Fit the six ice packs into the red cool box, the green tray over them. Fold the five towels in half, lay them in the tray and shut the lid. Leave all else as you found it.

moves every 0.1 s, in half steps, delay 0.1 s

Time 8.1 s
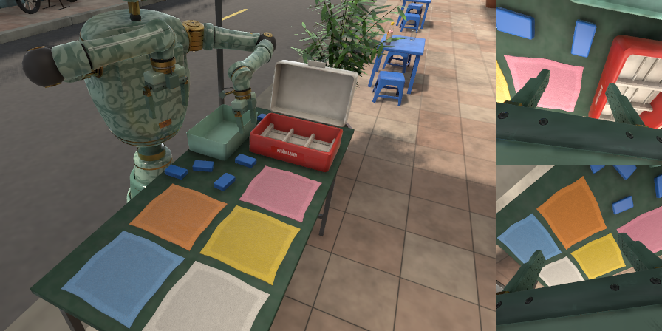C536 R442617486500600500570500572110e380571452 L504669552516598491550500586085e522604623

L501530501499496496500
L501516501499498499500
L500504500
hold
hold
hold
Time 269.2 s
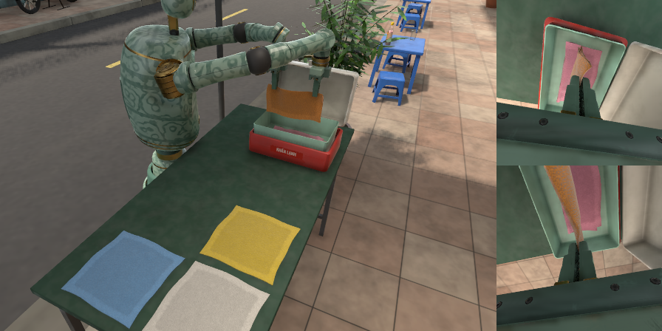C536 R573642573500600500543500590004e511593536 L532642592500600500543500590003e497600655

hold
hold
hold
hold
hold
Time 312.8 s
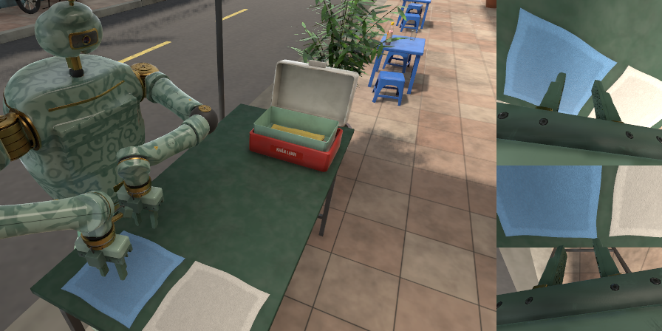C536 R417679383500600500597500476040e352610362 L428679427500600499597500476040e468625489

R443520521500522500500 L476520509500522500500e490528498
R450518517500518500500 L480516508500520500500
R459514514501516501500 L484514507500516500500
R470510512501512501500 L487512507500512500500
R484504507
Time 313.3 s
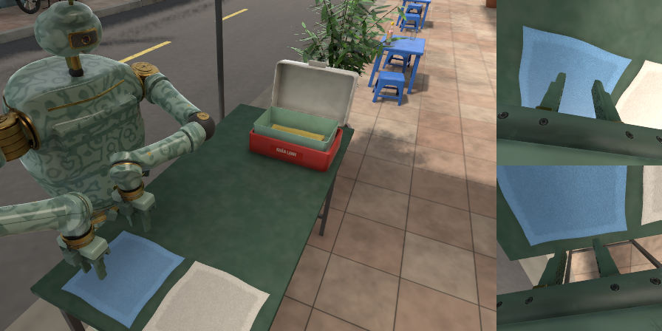C536 R404684388500600500591500458040e339613361 L423684429500600500591500459040e465631488

R494500503500502500500
hold
hold
R500520503 L500520503
R500544506 L503542503
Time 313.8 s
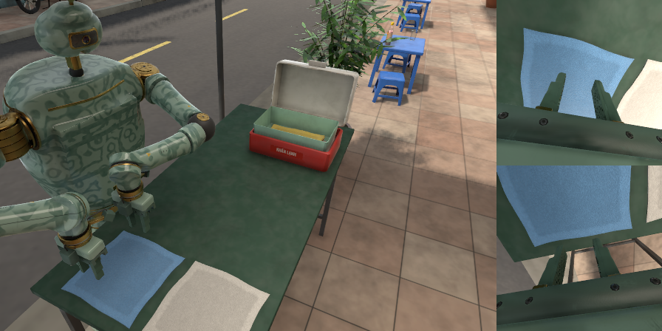C536 R402684388500600500590500457040e337614361 L422684430500600499590500457040e465632489

R500562508 L504560504
R500570508 L506570506
R498570507 L506570506500500500500
R498566507 L504564504
R500556506 L503556503e487544512
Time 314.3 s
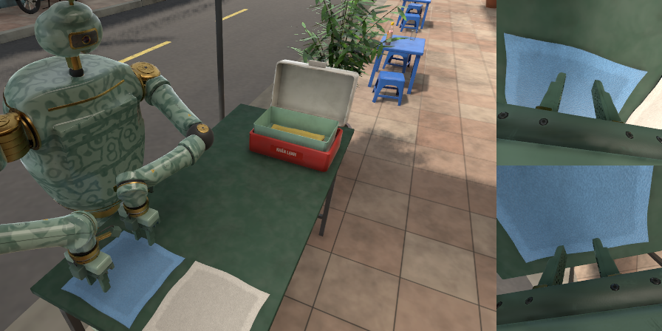C536 R402702390500600500590500457040e341620362 L424701431500600500590500457040e463642491

R500546503 L503546503
R501534501 L501534501
R499524501 L499524501
R499512501 L497514500
R499504501
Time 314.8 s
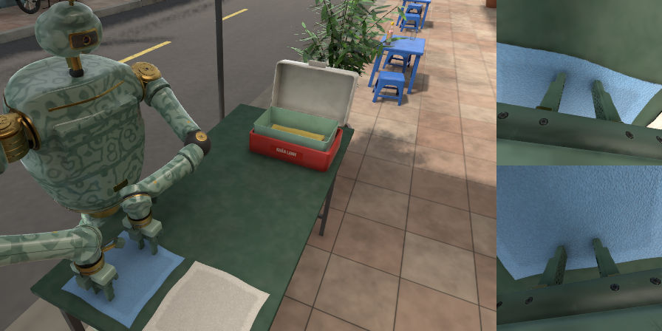C536 R402712390500600500590500457040e344626362 L424711431500600500590500457040e461650494

hold
hold
R499502501500500500497 L500502500500500500497
hold
R499502501500500500497 L500504500500500500497
R500502500 L500504500500500500497
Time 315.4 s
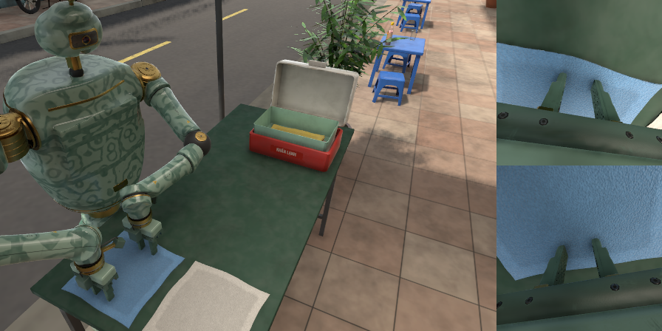C536 R402712391500600499590500457036e344626362 L424711431500600500590500457037e461650494

R500502500500500500497
L500504500500500500497
R500502500500500500497
L500502500500500500497
R500502500500500500497
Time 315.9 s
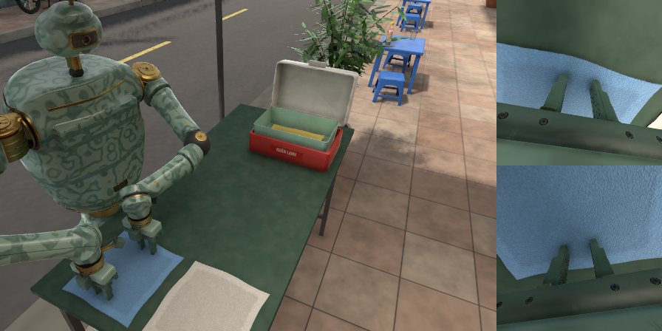C536 R402712391500600499590500457032e344626362 L424711431500600500590500457033e461650494

L500504500500500500497
R500502500500500500497
L500502500500500500497
R500502500500500500497
L500504500500500500497
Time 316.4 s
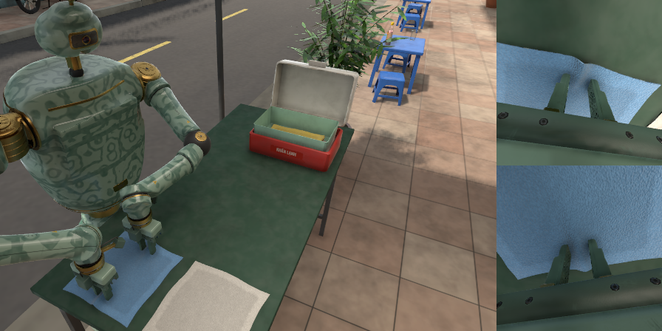C536 R402712391500600499590500457026e344626362 L424711431500600500590500457028e461650494

R500502500500500500497
L500502500500500500497
R500502500501500499497
L501504501500500500497
R500502500500500500497
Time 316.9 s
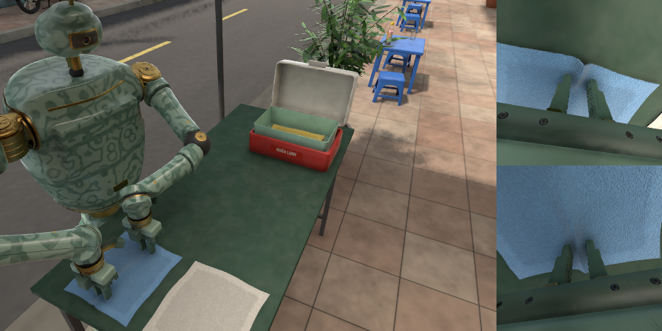C536 R402712391500600500590500457021e344626362 L424711431500600500590500457023e461650494

L501504501500500500497
R500502500500500500497
L500504500500500500497
R500502500500502500497
L501504501500500500497
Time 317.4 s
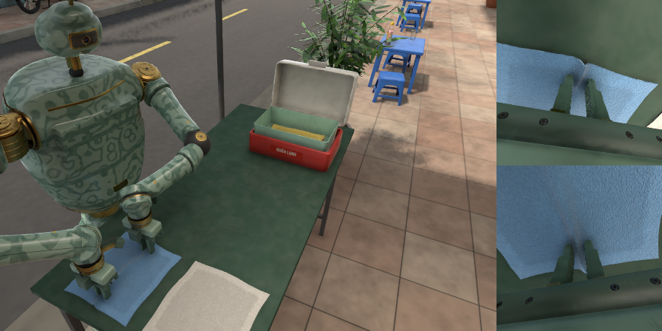C536 R402712391500600500590500457015e344626362 L424711431500600499590500457019e461650494

R500502500500500500497
L501504501501500499497
R500502500500500500497
L500504500500500500497
R499502499500500500497
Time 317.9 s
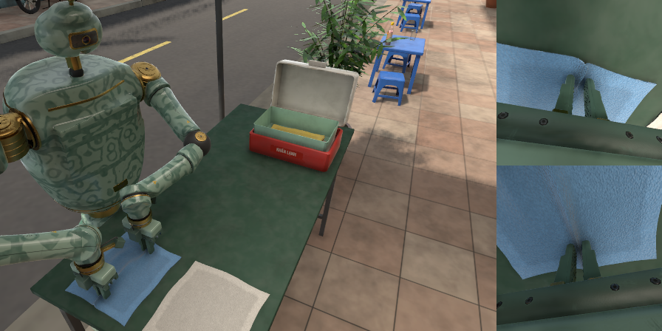C536 R402712391500600500590500457011e344626362 L424711431500600500590500457014e461650494

L501504501500500500497
R499502499501500501497
L501504501500500500497
hold
L501504501501500499497
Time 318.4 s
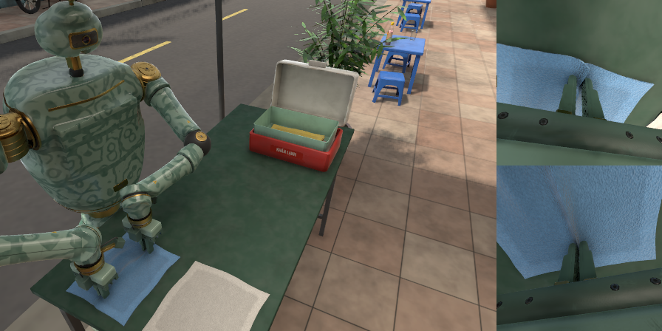C536 R402712391500600500590500457004e344626362 L424711431500600499590500457010e461650494

hold
R499502499500500500507
hold
L501504501500500500497
hold
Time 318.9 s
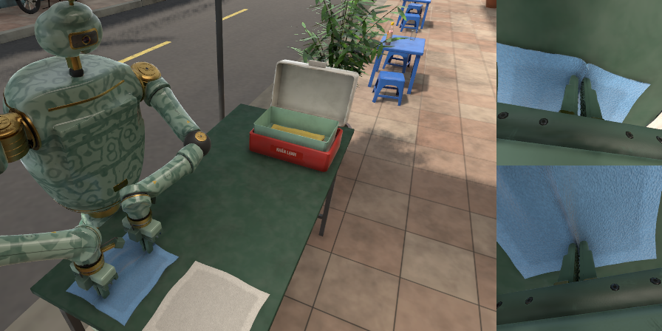C536 R402712391500600500590500457004e344626362 L424711431500600499590500457003e461650494

hold
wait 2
R500488497499500501492 L500490500
R500474497499502501500 L500476500
R500456500 L500458503
R499442501 L500446503501502501500
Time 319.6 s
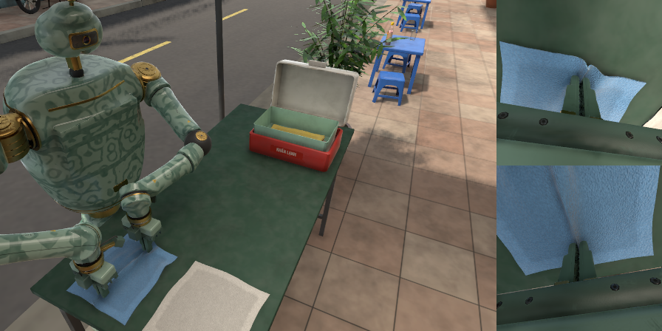C536 R402709390500600500590500457004e343625362 L424709431500600499590500457003e461649493

R499430501500502500500 L499434501501504501500
R497422500 L500428500
R500418500499502501500 L500424500501502499500
R500418500499502501500e490462498 L500422503501502499500
R509420497e503462500 L501422501
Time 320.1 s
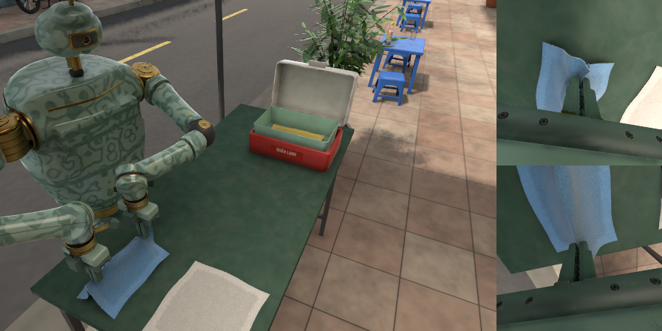C536 R402691391500600500589500455004e339617361 L424692431500600499589500455003e466637491

R520424495501494501500 L506424500500496500500
R536432491500486500500 L516430499500488500500e511452500
R551440487499482501500 L523434498501482501500
R560448485499478501500 L527442496501476501500
R565456485500474500500 L531450495500472500500
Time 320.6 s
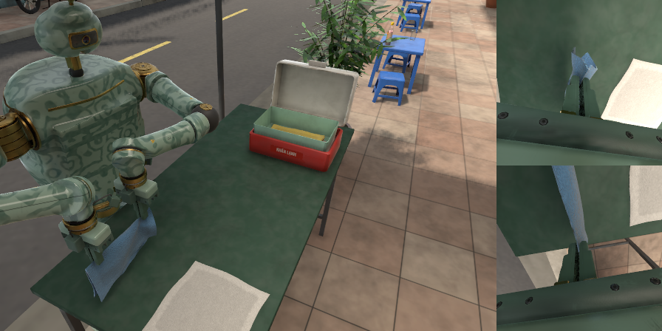C536 R410672389500600500592500462004e344608361 L427672431500600500592500461003e469623490

R570458484500472500500 L531456492500472500500
R570460484499472499500 L530460494500472500500
R571462485499472499500 L530462494500472500500
R573464486499474499500 L530462491500472500500
R574464488499474499500 L529464489500472500500
